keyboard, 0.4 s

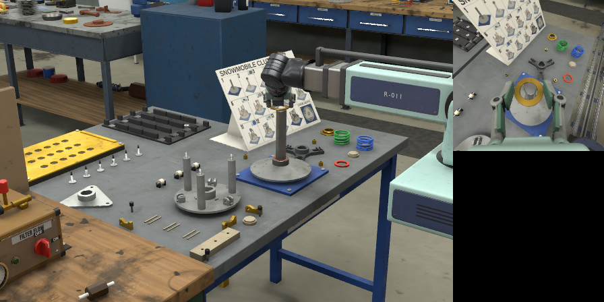R 148 552 1805, 10 62 77, 99 0 -13, 53. Base. Camera 795, -1 36 93, 100 2 0

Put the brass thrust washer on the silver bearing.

> d1 w2 x10
